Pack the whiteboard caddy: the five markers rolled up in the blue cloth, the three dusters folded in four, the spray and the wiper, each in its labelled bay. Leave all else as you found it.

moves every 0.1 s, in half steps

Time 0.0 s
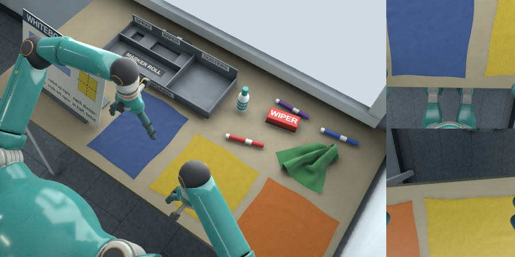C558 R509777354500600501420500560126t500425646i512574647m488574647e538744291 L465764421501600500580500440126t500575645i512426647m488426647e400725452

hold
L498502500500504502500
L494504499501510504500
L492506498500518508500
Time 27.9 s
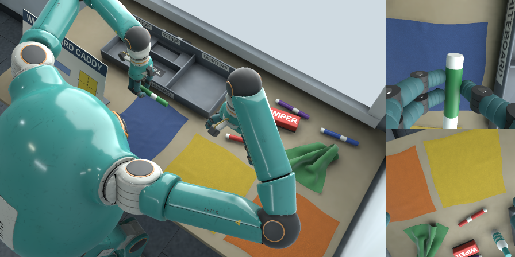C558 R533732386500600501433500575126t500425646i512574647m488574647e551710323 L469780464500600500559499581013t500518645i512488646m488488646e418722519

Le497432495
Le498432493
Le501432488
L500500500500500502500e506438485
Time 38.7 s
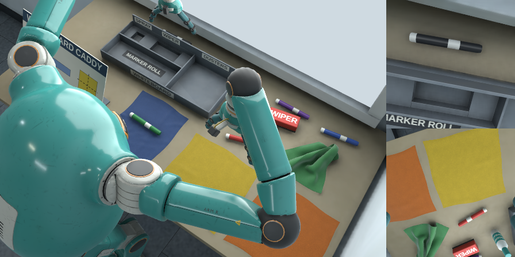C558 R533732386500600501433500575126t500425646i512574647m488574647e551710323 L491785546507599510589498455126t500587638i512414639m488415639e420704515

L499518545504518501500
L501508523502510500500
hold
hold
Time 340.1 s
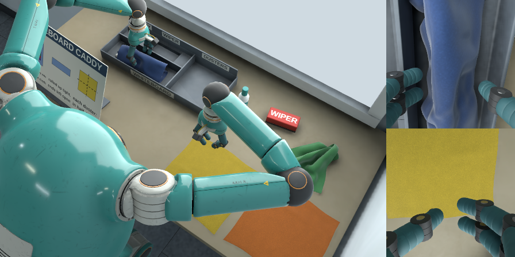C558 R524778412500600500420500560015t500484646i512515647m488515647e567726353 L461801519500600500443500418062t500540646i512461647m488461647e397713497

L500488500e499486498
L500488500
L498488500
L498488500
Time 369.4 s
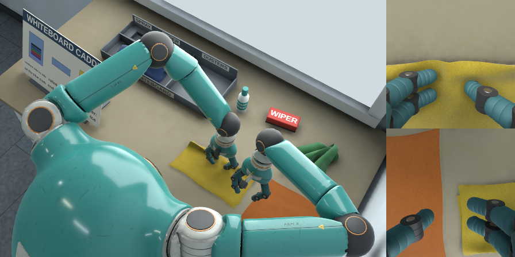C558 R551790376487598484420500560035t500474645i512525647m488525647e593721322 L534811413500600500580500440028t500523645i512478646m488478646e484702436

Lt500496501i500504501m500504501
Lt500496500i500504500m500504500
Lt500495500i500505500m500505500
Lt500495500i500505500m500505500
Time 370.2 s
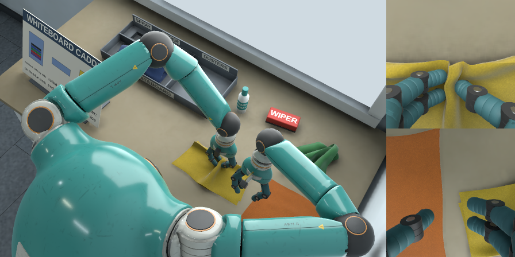C558 R551790376487598484420500560035t500474645i512525647m488525647e593721322 L534811413500600500580500440007t500513645i512489646m488488647e484702436

Lt500496500i500504500m500505500
Lt500501500i500505500m500505500
Lt500501500i500505500m500506500
Li500505500m500501500
Lt500499500i500506500
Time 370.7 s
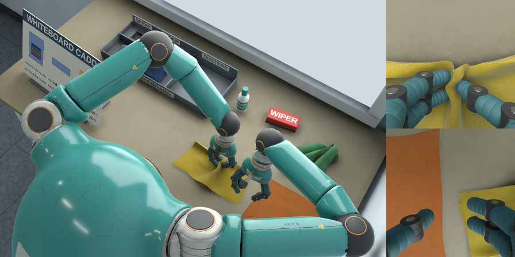C558 R551790376488598484420500560035t500474645i512525647m488525647e593721322 L534810413500600500580500440006t500514646i512492647m488491647e484702436

Li500506500
Lt500498499i500502499m500502499
Lt500488495i500508496m500510496
Lt500479490i500515492m500517493
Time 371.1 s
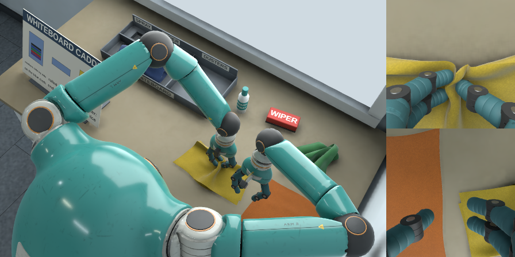C558 R551790376487598484420500560035t500474645i512525647m488525647e593721322 L534811413500600500580500440003t500513645i512495647m488491646e484702436

Lt500474486i500520489m500521490
hold
Li500519490
hold
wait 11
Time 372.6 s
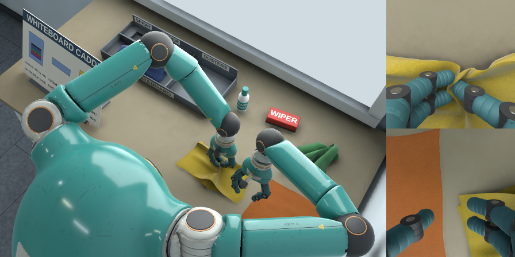C558 R551790376487598484420500560035t500474645i512525647m488525647e593721322 L534811413500600500580500440000t500510644i512496646m488495645e484702436

R490500506500500498500 L500504500495500503500
R481500512503500497500 L500504500492500506500
R469502519507500496500 L500502502487500509500
R461504523510500494500 L500502500485500511500
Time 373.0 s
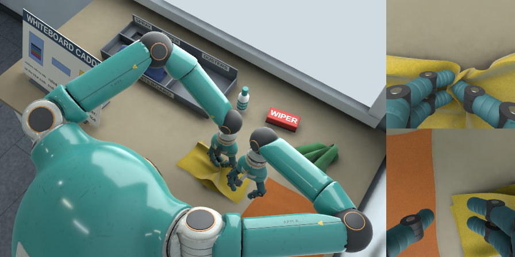C558 R547790379490599486420500560035t500474645i512525647m488525647e593722326 L534811413496600495580500440000t500510644i512496646m488495645e483705438

R458506527510500492500e497506545 L500502500485500513500
R458506527508500494500 L500500500483500512500
R456508528508500494500 L500500500483500512500
R456510528510500494500 L502500500483500512500
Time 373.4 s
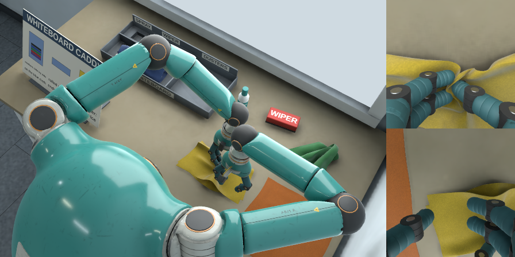C558 R538792385495600493420500560035t500474645i512525647m488525647e592724337 L534810413488598484580500440000t500510644i512496646m488496645e482712442

R458512527510500494500 L502500500485500513500
R463514524508500494500 L500500500485500513500
R466516522507500496500 L500500500483500512500
R470520520505500497500 L501498502483500512500
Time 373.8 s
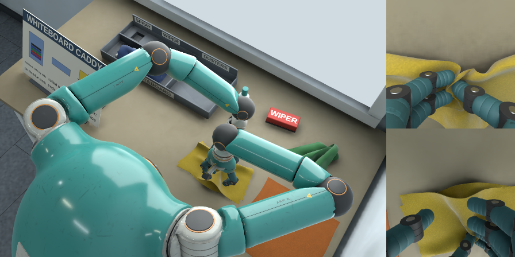C558 R529795391499600499420500560035t500474645i512525647m488525647e589728348 L534810413479594472580500440000t500510644i512496646m488496645e482720443

R475524517502500499500 L502498500485500513500
R478526515 L502500500485500511500
R485524513 L502500500487500509500
R490518508 L500498500490500506500
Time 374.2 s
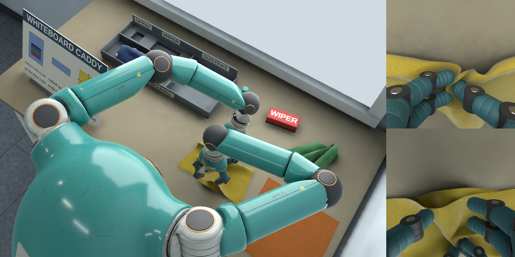C558 R525800394500600500420500560035t500474645i512525647m488525647e586733355 L534809413471588462580500440000t500510644i512496646m488496645e484727441

R495510503 L500500500495500503500
hold
R500500500
L500500500
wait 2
L500500502
hold
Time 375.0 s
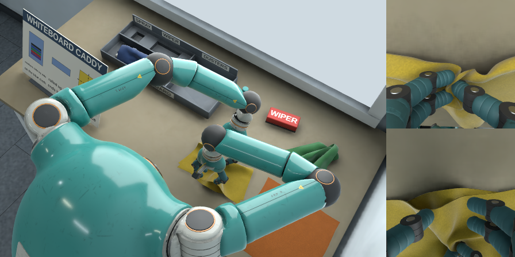C558 R524801395500600500420500560035t500474645i512525647m488525647e586734355 L534809413470587460580500440000t500510644i512496646m488496645e484728441

hold
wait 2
R502506500
R503512503
R505516503
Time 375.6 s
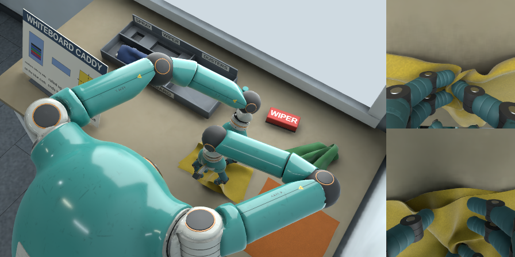C558 R525803395500600500420500560035t500474645i512525647m488525647e586735355 L534809413470587460580500440000t500510644i512496646m488496645e484728441

R507520504
R506520501
R502520500
R500518500
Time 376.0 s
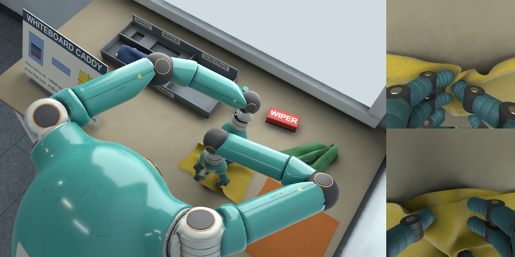C558 R526807395500600500420500560035t500474645i512525647m488525647e586737355 L534809413470587460580500440000t500510644i512496646m488496645e484728441

R500516500
R500516502
R500514500
R500510500
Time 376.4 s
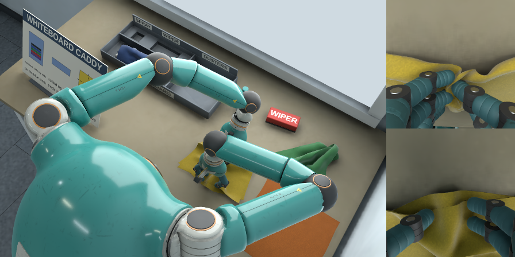C558 R526810395500600500420500560035t500474645i512525647m488525647e586740355 L534809413470587460580500440000t500510644i512496646m488496645e484728441

R500508500
hold
Rm500501500
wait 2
Rt500505500i500496500m500496500
hold
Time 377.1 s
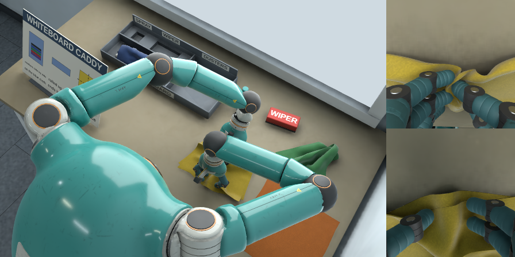C558 R526811396500600500420500560033t500474645i512524646m488524646e586740354 L534809413470587460580500440000t500510644i512496646m488496645e484728441

Rm500496500
Rt500505500i500496500m500496500
Rm500496500
Rt500504500i500497500m500496500
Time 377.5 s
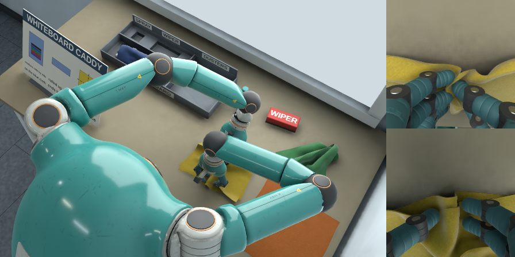C558 R526811396500600500420500560022t500480645i512519646m488519646e586740355 L534809413470587460580500440000t500510644i512496646m488496645e484728441

Rt500504500i500497500m500496500
Rt500504500i500497501m500496500
Rt500504500i500497501m500496500
Rt500504501i500497501m500496501
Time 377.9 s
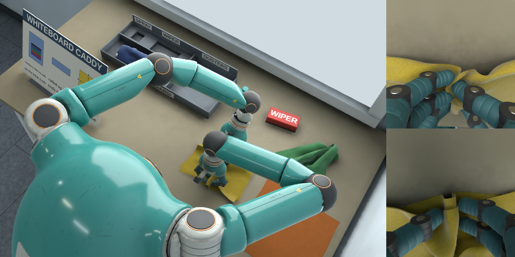C558 R526811396500600500420500560014t500484645i512516646m488515646e585740355 L534809413470587460580500440000t500510644i512496646m488496645e484728441

Rt500504500i500496500m500496500
Rt500505500i500496500m500495500
R500506498t500505500i500495500m500494500
Rt500505500i500495500
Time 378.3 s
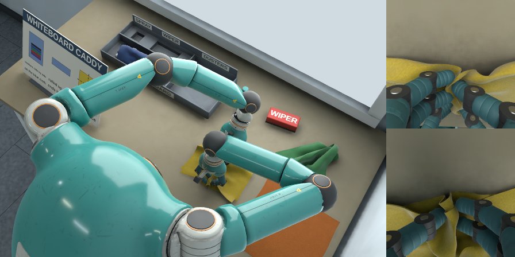C558 R526811396500600500420500560008t500487646i512513647m488512647e585740355 L534809413470587460580500440000t500510644i512496646m488496645e484728441

Rt500500499i500495500m500494500
Rt500500499i500499499m500493499
Rm500493499
Rm500493499
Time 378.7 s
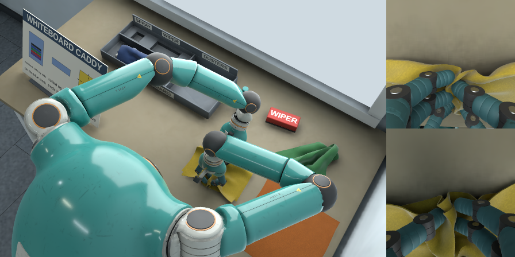C558 R525811396500600500420499560006t500486646i512512646m488507647e585740355 L534809413470587460580500440000t500510644i512496646m488496645e484728441

Rt500506498i500496499m500495498
Rt500516493i500488496m500489494
Rt500525487i500481492m500482490
Rt500526485i500480490m500481489
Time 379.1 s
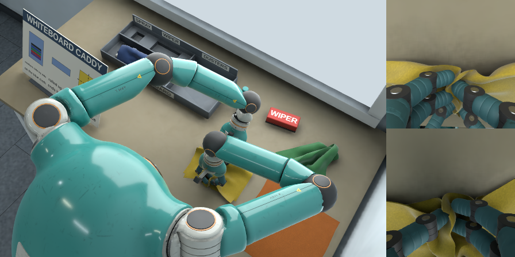C558 R526811396500600500420500560000t500490645i512508645m488505646e585740355 L534809413470587460580500440000t500510644i512496646m488496645e484728441

Rt500523487i500483492
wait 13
R499500498500498500500 L500496502502498500500
R498494500500494498500e501488504 L501490502504494499500
R498484500500492498500 L503480505505490495500
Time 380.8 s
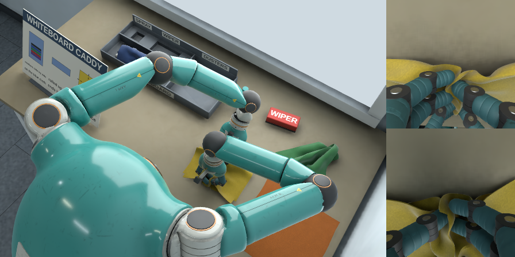C558 R526810396500600501419500559000t500490644i512506645m488505646e585739355 L534808414471587461581501442000t500510644i512496646m488496645e483726441

R498474501500490498500 L502474507508488494500
R498468501502488499500 L502472507508488494500
R498466501502488500500 L502470507507488496500e489456510
R497466503502488499500 L504466509507488496500
